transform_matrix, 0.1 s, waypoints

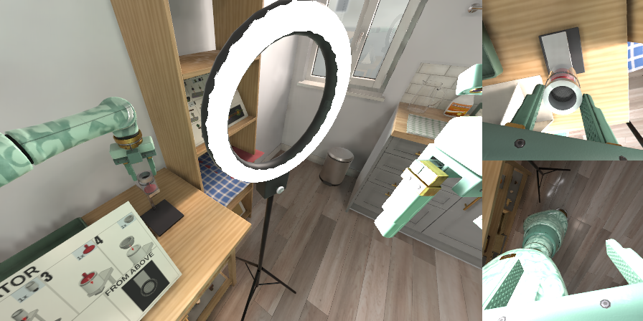R 236 -227 483, 1 0 -100, 0 -100 0, 110. L 567 316 257, -1 2 -100, 45 -89 -2, 48. Base. Camera 122 0 666, 78 -1 -62, -1 -100 0
right matrix: 1.000 0.000 0.006 0.236 0.000 -1.000 0.000 -0.227 0.006 0.000 -1.000 0.483; gripper: 0.110
left matrix: 0.893 0.451 -0.007 0.567 0.451 -0.892 0.015 0.316 0.000 -0.017 -1.000 0.257; gripper: 0.048
base: 0.000 0.000 0.000

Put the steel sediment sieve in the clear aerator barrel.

right matrix: 1.000 0.000 -0.001 0.235 0.000 -1.000 0.000 -0.227 -0.001 0.000 -1.000 0.482
left matrix: 0.894 0.448 -0.006 0.567 0.448 -0.894 0.015 0.316 0.002 -0.016 -1.000 0.249; gripper: 0.063
base: 0.000 -0.001 -0.001
